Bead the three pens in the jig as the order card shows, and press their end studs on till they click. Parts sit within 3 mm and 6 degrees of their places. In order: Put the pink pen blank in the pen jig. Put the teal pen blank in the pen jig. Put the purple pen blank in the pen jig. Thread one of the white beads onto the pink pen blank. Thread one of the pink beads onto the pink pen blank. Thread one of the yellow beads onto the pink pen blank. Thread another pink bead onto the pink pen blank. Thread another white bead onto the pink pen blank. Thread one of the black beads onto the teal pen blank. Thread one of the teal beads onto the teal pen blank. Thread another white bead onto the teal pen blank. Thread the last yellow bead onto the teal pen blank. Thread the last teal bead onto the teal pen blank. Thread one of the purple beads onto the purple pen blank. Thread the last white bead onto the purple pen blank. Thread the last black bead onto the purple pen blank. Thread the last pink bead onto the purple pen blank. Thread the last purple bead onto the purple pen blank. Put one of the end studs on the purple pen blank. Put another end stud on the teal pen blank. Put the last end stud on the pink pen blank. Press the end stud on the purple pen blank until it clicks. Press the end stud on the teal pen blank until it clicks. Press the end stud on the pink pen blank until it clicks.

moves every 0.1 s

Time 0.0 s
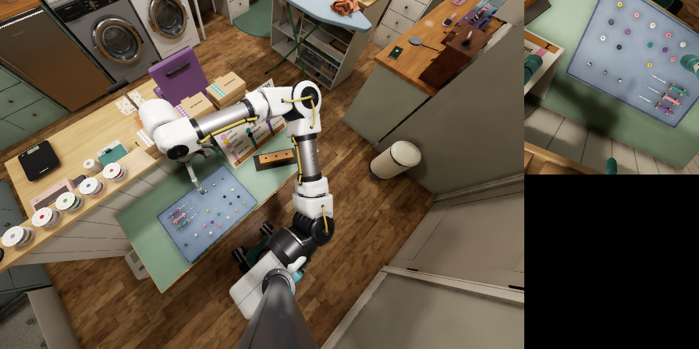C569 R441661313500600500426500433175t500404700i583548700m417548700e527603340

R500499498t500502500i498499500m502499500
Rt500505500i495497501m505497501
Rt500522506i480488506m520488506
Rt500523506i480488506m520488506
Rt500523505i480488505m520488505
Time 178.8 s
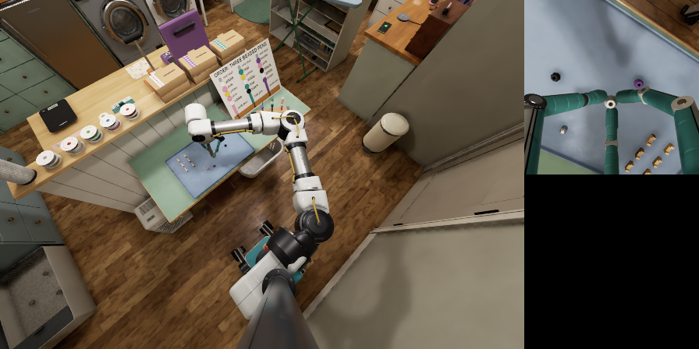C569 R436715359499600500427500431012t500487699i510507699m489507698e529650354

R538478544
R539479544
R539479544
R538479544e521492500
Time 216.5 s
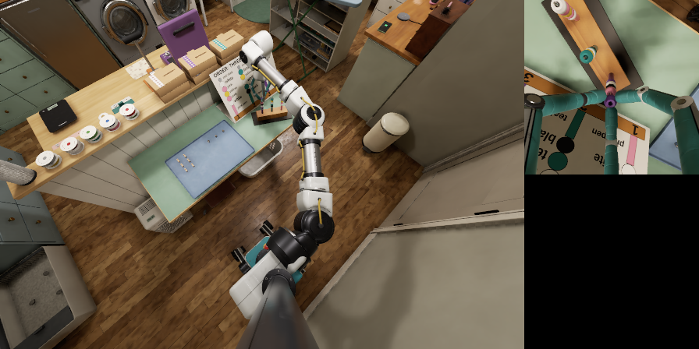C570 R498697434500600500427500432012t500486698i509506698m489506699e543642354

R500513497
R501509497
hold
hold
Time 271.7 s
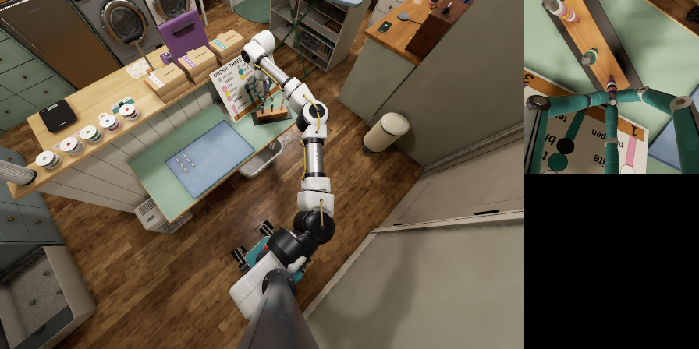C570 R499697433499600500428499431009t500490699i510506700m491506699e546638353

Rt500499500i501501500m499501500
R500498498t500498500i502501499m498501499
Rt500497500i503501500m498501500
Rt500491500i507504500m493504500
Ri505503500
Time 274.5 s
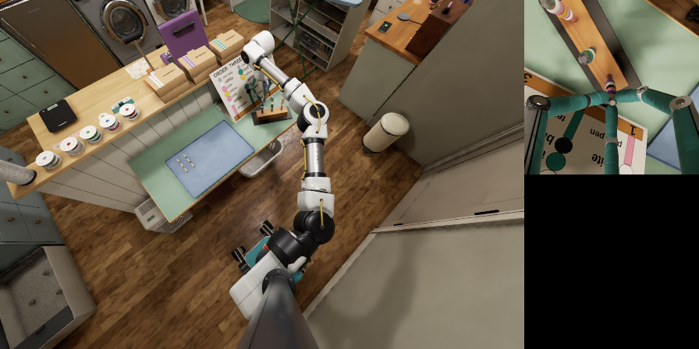C570 R499697433499600500428499431009t500490699i510505699m491506700e546638353

R502496501
R503496503
R502498503
R502499501
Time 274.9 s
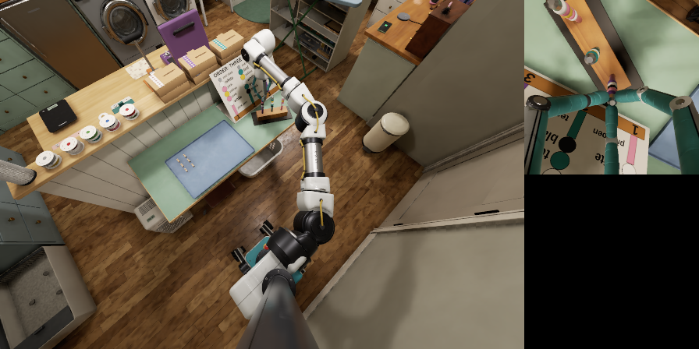C570 R499696434499600500428499431009t500490700i510505699m491506700e544638353

hold
hold
R500499497
R499500496
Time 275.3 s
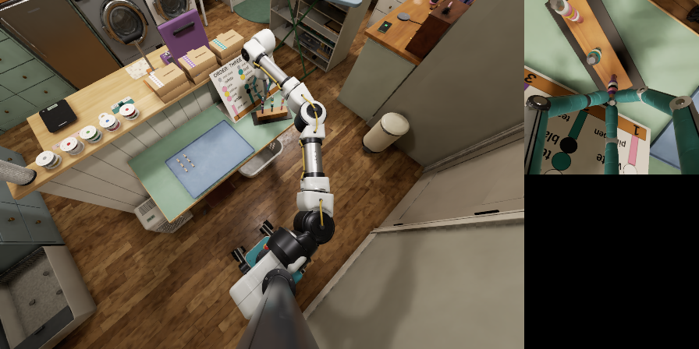C570 R500696435499600500428499431009t500490700i510505699m491506700e544638353

R499500495
R499499495
R499498495
R498498495
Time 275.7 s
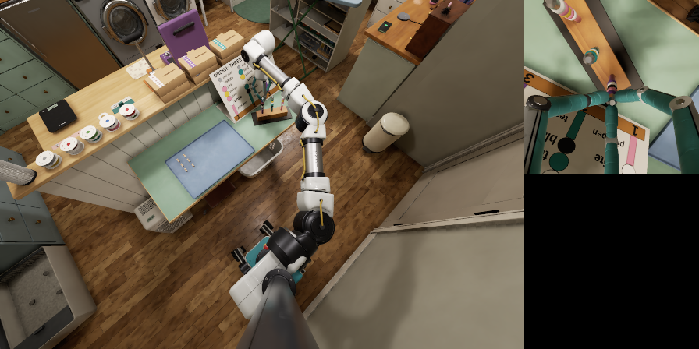C570 R499697434499600500428499431009t500490700i510505699m491506700e545638353

hold
R499498496
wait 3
Rt500502499i498499499m503498499
Rt500499500i500500501m500500501
Ri501500500m499501500
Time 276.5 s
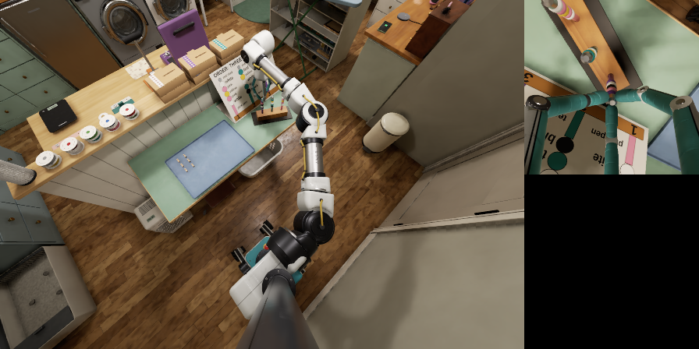C570 R499697433499600500428499431010t500489699i511506699m490506700e545638353

Rt500498500i501501500m499501500
Rt500498500i502501499m498501499
Rt500497500i503502500m497501500
Rt500492500i507504500m493504500
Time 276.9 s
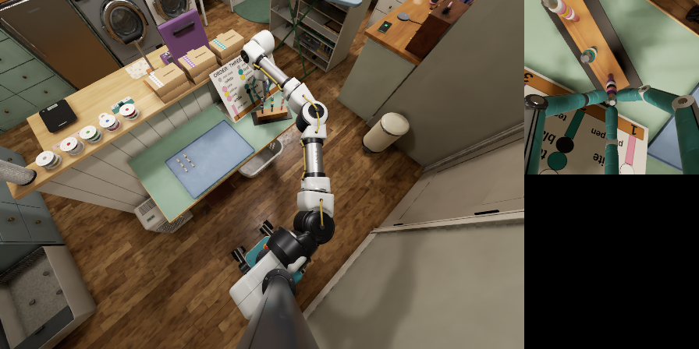C570 R499697433499600500428499431014t500487700i512507699m489507700e545638353

Ri505503500
hold
hold
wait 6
R500498497t500505500i496498500m505497499
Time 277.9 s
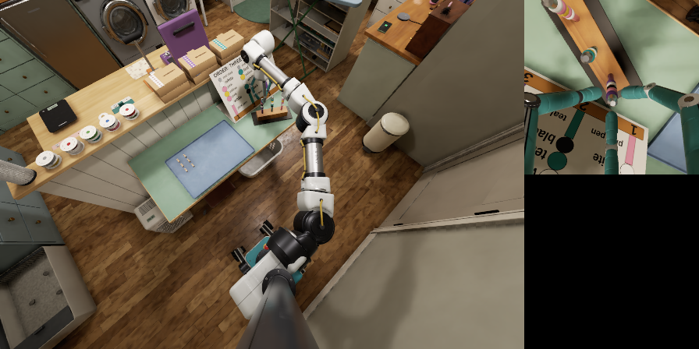C570 R499697433499600500428499431028t500480700i517510699m482510700e545638353

hold
Rt500505500i496498500m505497500
Rt500505500i496498500m504498500
Rt500505500i496498500m504498500
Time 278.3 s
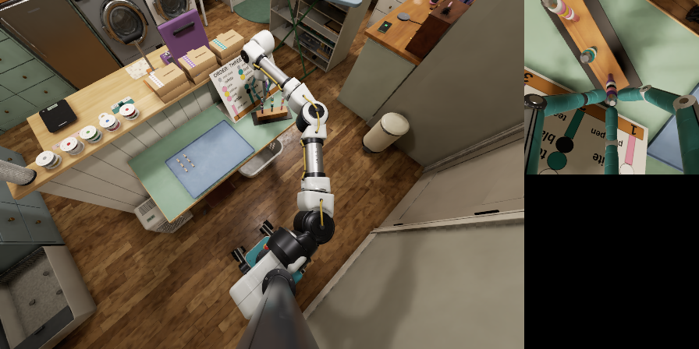C570 R499697433499600500428499431016t500486700i513507699m488507700e545638353

Rt500505500i496498500m504497500
Rt500505500i496498500m504498500
Rt500501500i499500500m501500500
Rt500504498i494497498m506497497
Rt500505498i493495497m507495497
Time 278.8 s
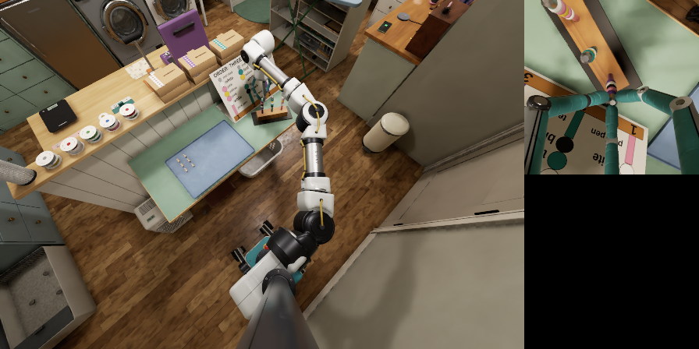C570 R499696433499600500428499431009t500490699i510506700m491506699e545638353

Rt500507498i492495497m508495497
Rt500506498
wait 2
R501498499
R502497500
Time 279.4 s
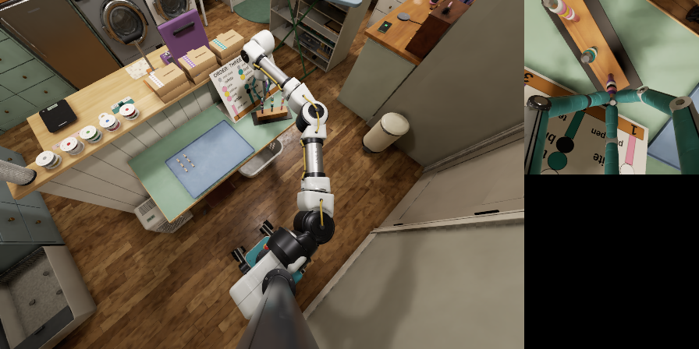C570 R499696433499600500428499431008t500491699i510506699m491506699e545638353

R502497501
R503497502
hold
hold
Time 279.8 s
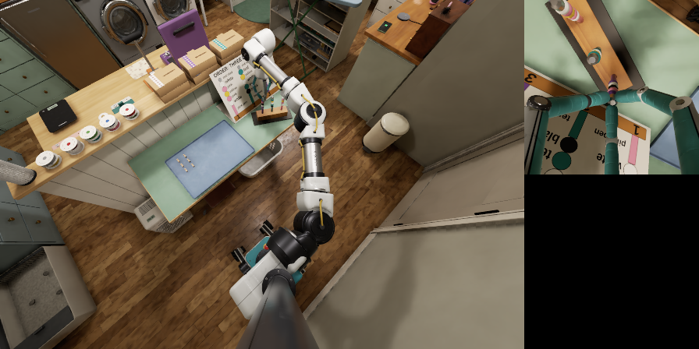C570 R500696435499600499428499431008t500491699i510506699m491506699e543638353

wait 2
R500499497
R500500497
R500500496
R499500496
